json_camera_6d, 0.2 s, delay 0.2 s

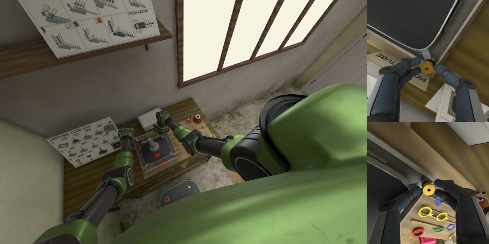R -150 94 1041, 8 32 94, 36 -89 27, 27, tips 0 -23 145, 12 21 146, -12 21 147. L -376 185 985, 15 36 92, -66 73 -18, 27, tips 0 22 145, 12 -22 146, -12 -21 147. Base. Camera 1820, 0 -52 -85
{"right": {"position": [-0.150, 0.094, 1.041], "rotation": [-0.930, -0.314, 0.191, 0.358, -0.893, 0.274], "gripper": 0.027, "thumb": [0.000, -0.023, 0.145], "index": [0.012, 0.021, 0.146], "middle": [-0.012, 0.021, 0.147]}, "left": {"position": [-0.376, 0.185, 0.985], "rotation": [0.732, 0.584, -0.350, -0.664, 0.726, -0.176], "gripper": 0.027, "thumb": [0.000, 0.022, 0.145], "index": [0.012, -0.022, 0.146], "middle": [-0.012, -0.021, 0.147]}, "base": [0.000, 0.000, 0.000]}

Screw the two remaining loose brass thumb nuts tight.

{"right": {"position": [-0.148, 0.094, 1.040], "rotation": [-0.836, 0.469, -0.285, -0.535, -0.813, 0.230], "gripper": 0.027, "thumb": [0.000, -0.023, 0.145], "index": [0.012, 0.021, 0.146], "middle": [-0.012, 0.020, 0.146]}, "left": {"position": [-0.376, 0.185, 0.984], "rotation": [0.978, -0.173, 0.114, 0.200, 0.930, -0.308], "gripper": 0.027, "thumb": [0.000, 0.022, 0.145], "index": [0.012, -0.022, 0.146], "middle": [-0.012, -0.021, 0.147]}, "base": [0.000, 0.000, 0.000]}
